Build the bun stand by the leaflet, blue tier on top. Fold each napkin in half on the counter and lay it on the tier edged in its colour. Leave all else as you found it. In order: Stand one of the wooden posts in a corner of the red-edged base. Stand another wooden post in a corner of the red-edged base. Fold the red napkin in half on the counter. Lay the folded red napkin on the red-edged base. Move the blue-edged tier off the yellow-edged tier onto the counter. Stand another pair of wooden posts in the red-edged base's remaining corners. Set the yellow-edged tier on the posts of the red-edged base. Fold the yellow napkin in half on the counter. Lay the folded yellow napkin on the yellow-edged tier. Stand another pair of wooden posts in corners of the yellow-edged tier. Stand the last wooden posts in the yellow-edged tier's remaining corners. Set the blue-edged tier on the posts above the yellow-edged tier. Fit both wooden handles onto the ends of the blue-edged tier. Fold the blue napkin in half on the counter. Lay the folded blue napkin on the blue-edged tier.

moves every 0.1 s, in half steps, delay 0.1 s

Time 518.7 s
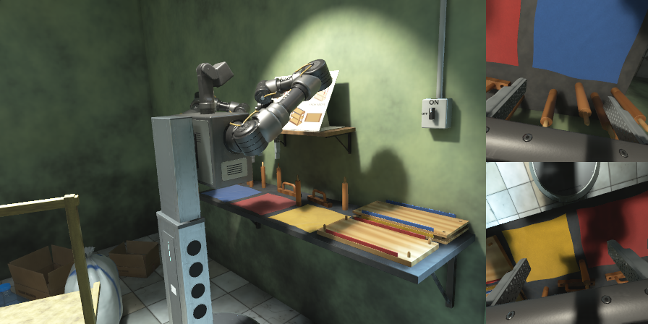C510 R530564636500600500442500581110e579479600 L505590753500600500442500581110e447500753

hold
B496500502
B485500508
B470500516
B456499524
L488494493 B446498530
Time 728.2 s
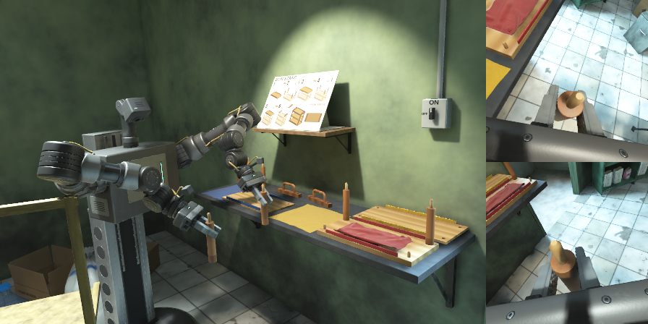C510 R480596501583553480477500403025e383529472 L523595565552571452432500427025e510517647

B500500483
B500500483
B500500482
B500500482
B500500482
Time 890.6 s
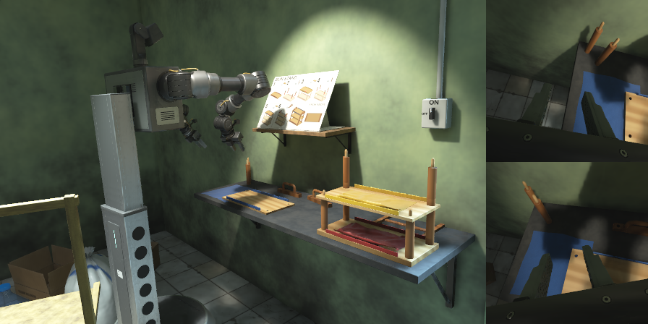C510 R496568727532574559588500452044e524482665 L440568778552574542563500423044e371485796

hold
hold
R500502500 L500502500
R500510500e500512500 L500510500e500510500
R500524500e500524500 L500524500e500524500
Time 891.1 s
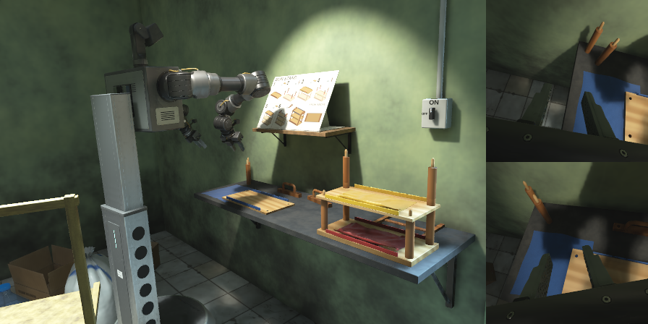C510 R495568727532574559588500452044e524483666 L440569778552574542564500423044e371486796

R500538500e500538500 L500538500e500538500
R500548500e499548498 L500548500e498548501
R500554500e501554498 L500554500e496554501
R500548500e501548498 L500548500e498548501
R499544498e501544498 L500544500e498544501
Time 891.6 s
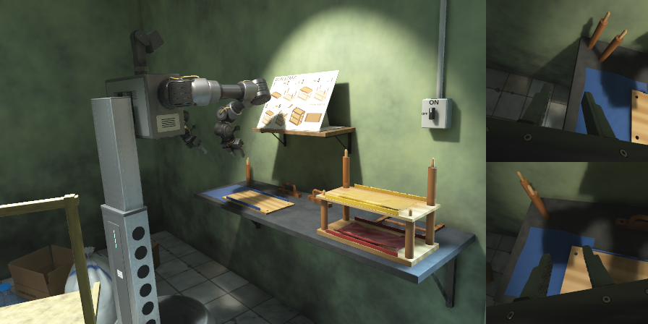C510 R495579727532574559588500452044e524495665 L440580778551574542564500423044e371497796

R499538498e500540500 L500538500e498540501
R500540500e500540500 L498540499e500542500
R500542500e500542500 L500542500e500542500
R500544500e500542500 L500542500e500542500
R500540500e500540500 L500540500e500540500
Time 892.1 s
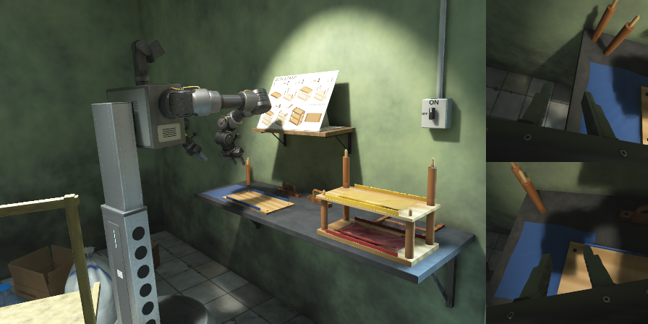C510 R495590727532574559588500452044e524506665 L440590778552574543564500423044e371508796

R500538500e500538500 L499538498e500540500
R500536500e500538500 L500538500e500538500
R499540498e500542500 L500540500e500540500
R500542500e500542500 L500542500e500542500
R500540500e500540500 L500540500e502540499
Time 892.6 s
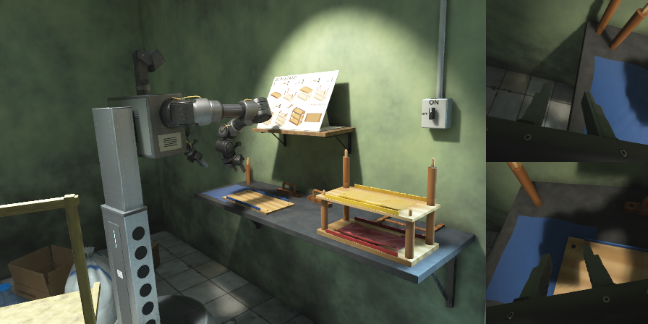C510 R495600727532574559588500452044e524516665 L440601778552574542564500423044e371518796

R500530500e499530502 L500528500e504530499
R500516500e499518502 L500516500e504518499
R500504500e499504502
hold
hold
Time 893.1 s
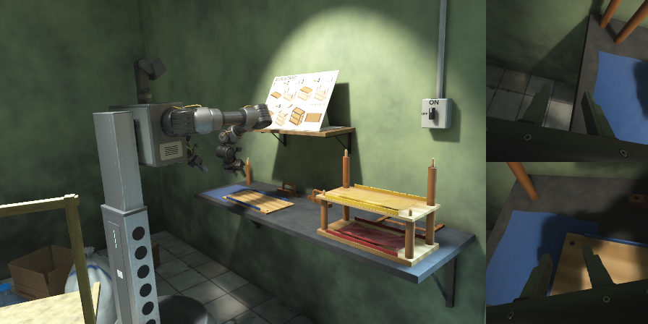C510 R496605727532574559588500452044e524520666 L440606778552574542564500423044e371522796

hold
R501500502
R500498516500502500500
R501494533
R503492557502504499500
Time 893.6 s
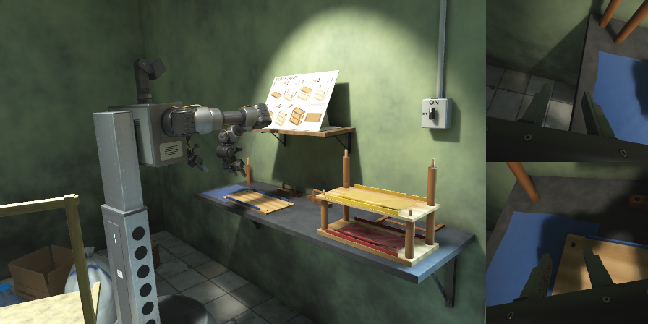C510 R496605730533574558587500451044e523519668 L440606778552574543564500423044e371522796

R506488573502506499500
R504488582502508499500
R504486582503508497500
R503486580503508497500
R504486582502508499500
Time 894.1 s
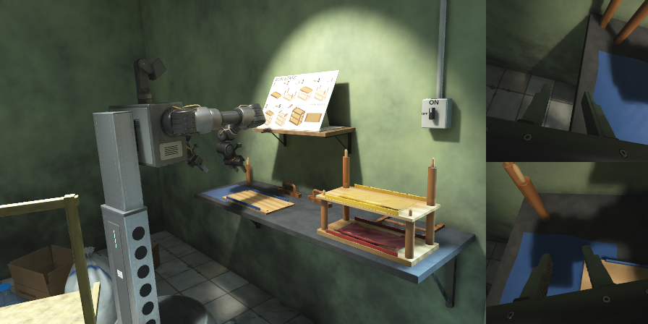C510 R497602750537573558584499446044e515519678 L440606778552574542564500423044e371522796

R506486581502506499500e459492540
R505488579504506499500
R505486579504506499500
R505488578502508499500
R507492571501506498500
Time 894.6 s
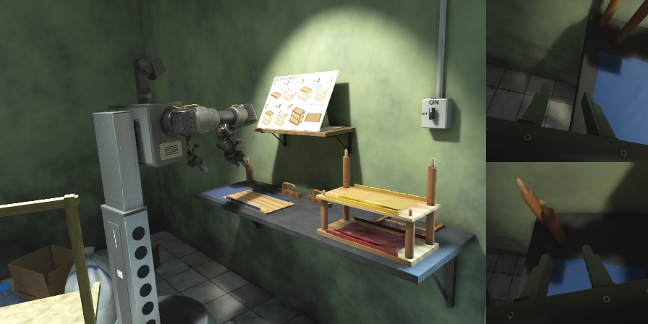C510 R498599771541572556581500441044e505519688 L440606778552574543564500423044e371522796

R510500559501504498500
R516508543
R521514532
R518516522
R512512515
